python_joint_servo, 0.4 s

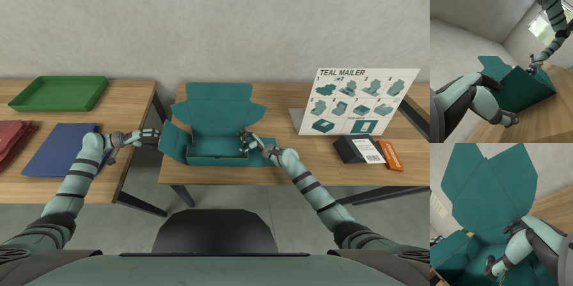R joints 11 29 -21 92 125 -38 1, 452 -96 78, -5 98 -17, 100 6 8, 37, tips 16 4 93, 13 71 94, 5 36 62. L joints 14 38 -1 81 147 -89 -56, 442 249 93, 14 -72 -68, -27 64 -72, 58, tips 13 -4 104, 17 -75 106, 4 -75 105. Torso joints 262. Base. Head 0 52. Camera 115 2 596, 54 0 -84, 0 -100 0
right.servo_j([0.191, 0.514, -0.373, 1.612, 2.183, -0.662, 0.022])
right.gripper.move(0.037)
right.move_thumb(0.016, 0.004, 0.093)
right.move_index(0.013, 0.071, 0.094)
right.move_middle(0.005, 0.036, 0.062)
left.servo_j([0.249, 0.655, -0.014, 1.415, 2.563, -1.558, -0.973])
left.gripper.move(0.058)
left.move_thumb(0.013, -0.004, 0.104)
left.move_index(0.017, -0.075, 0.106)
left.move_middle(0.004, -0.075, 0.105)
torso.move(0.262)
base.move(0.000, 0.000, 0.000)
head.move(-0.001, 0.902)

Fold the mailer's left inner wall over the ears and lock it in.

right.servo_j([0.191, 0.491, -0.362, 1.573, 2.224, -0.698, 0.007])
right.gripper.move(0.040)
right.move_thumb(0.014, 0.002, 0.093)
right.move_index(0.013, 0.072, 0.094)
right.move_middle(0.006, 0.038, 0.063)
left.servo_j([0.286, 0.626, -0.111, 1.585, 2.328, -1.401, -0.876])
left.move_thumb(0.013, -0.005, 0.104)
left.move_middle(0.004, -0.074, 0.105)
